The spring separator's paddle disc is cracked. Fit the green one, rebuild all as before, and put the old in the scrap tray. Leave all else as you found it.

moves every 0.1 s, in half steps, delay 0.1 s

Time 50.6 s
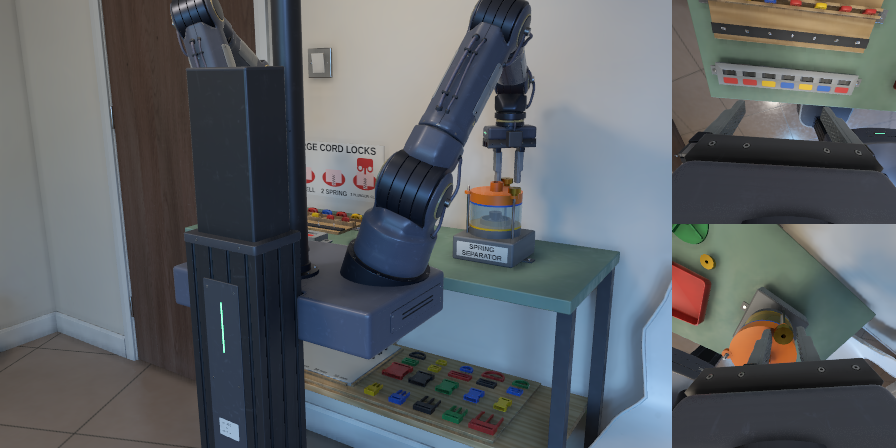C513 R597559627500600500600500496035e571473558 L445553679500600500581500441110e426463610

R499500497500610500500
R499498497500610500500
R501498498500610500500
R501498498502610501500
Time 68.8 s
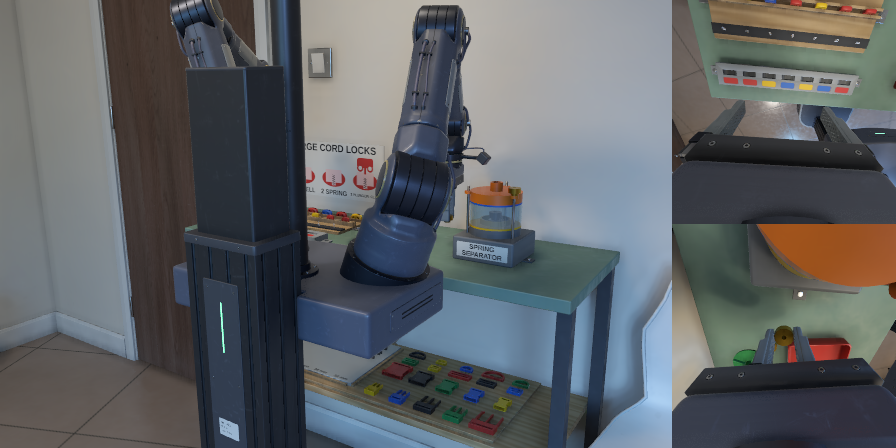C513 R564585639500600499450499413027e548475581 L445554679500600500581500441110e426463610

R501560498
R501550496
R499534497
R499514497501500498500
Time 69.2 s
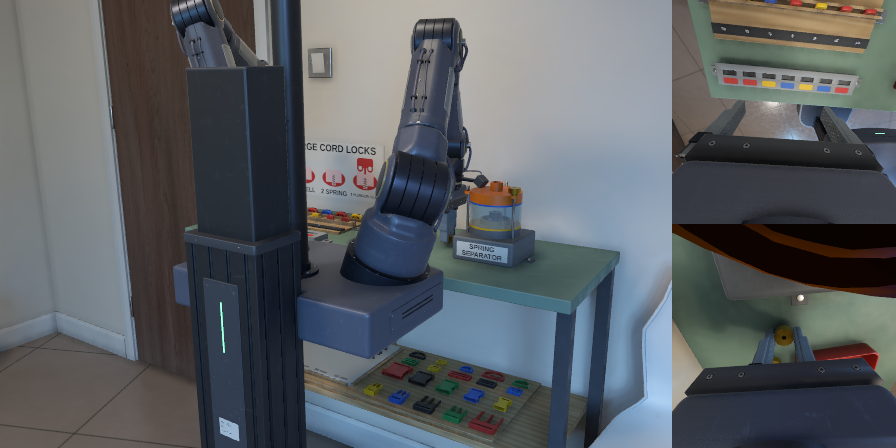C513 R564598639500600500442500419027e548481589 L445554679500600500581500441110e426463610

hold
hold
hold
R501500498500500500515
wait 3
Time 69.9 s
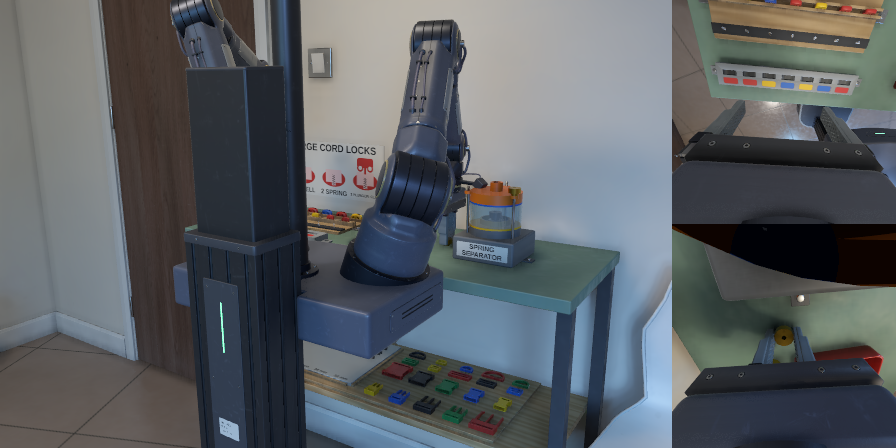C513 R564598639500600500442500419027e547481589 L445554679500600500581500441110e426463610

hold
hold
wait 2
R499470497500502500500
R501438496499506502500e500472466
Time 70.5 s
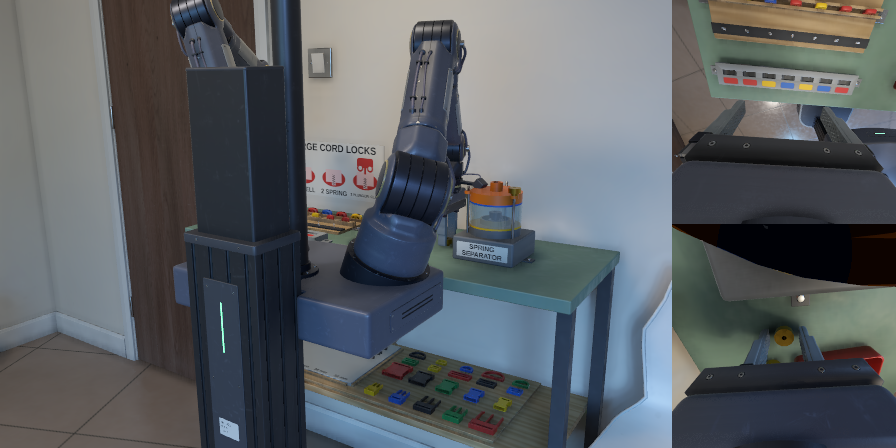C513 R564596639501600500441500419042e547480588 L445554679500600500581500441110e426463610

R505414493502516501500e497462452
R510402487500526500500
R516396476500532500500
R522402466500534500500
